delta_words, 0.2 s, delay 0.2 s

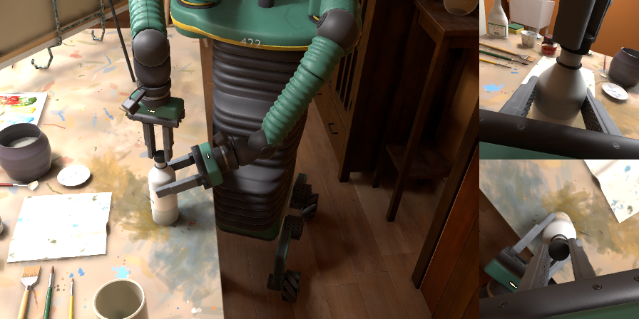R -159 738 917, 0 100 0, -96 0 26, 28. L -168 823 915, -93 25 -25, -26 0 97, 61. Camera 944, 2 63 77, 100 -3 0

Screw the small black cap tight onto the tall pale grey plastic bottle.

R down 14 cw 6 close 8 L down 1 tipaway 0 close 6
